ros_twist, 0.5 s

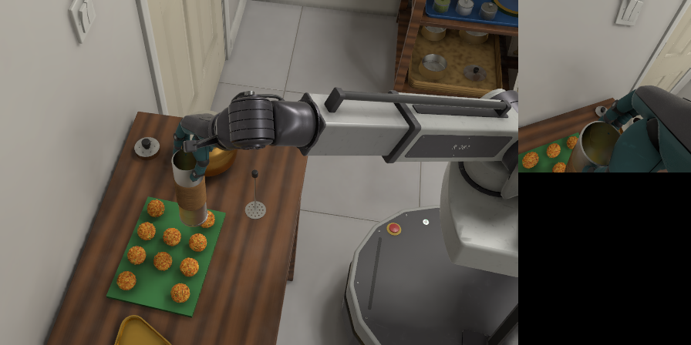R 660 303 310, 25 22 -94, 64 -77 -1, 49, tips 15 14 122, 24 77 123, 6 78 123, -8 28 65, -17 31 57. Camera 366 928 1219, 14 -56 -81, -97 -24 0

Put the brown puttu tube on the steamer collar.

twist: {linear: {x: 0.068, y: -0.216, z: 0.064}, angular: {x: 0.00, y: 0.00, z: -0.14}}
gripper: {position: 0.034}
thumb: {thumb_x: 0.000, thumb_y: 0.000, thumb_z: 0.000}
index: {index_x: 0.000, index_y: 0.000, index_z: 0.000}
middle: {middle_x: 0.000, middle_y: 0.000, middle_z: 0.000}
ring: {ring_x: 0.000, ring_y: 0.000, ring_z: 0.000}
little: {little_x: 0.000, little_y: 0.000, little_z: 0.000}
